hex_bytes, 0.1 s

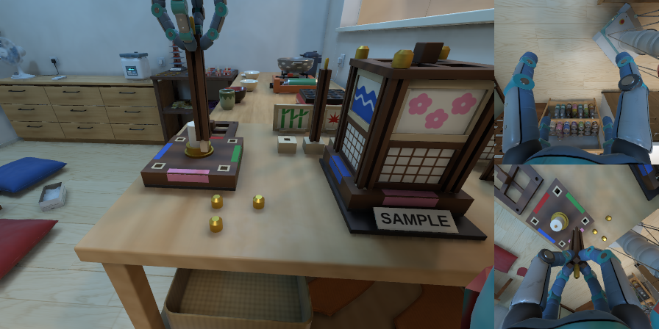R -71 4 338, 1 100 0, -7 0 -100, 11, tips 0 -12 122, 12 0 122, 0 12 122, -12 0 122. L -458 -104 -143, 0 100 0, 76 0 65, 126, tips 0 73 123, 73 0 123, 0 -73 123, -73 0 123. Base. Head -41 30. Camera 229, 0 50 87, 100 0 0

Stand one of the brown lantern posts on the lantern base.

6F781D81F800800800FFF800800800800800800800800800800800800800800800800800800000800800800800800800800800800800800800800800800800800
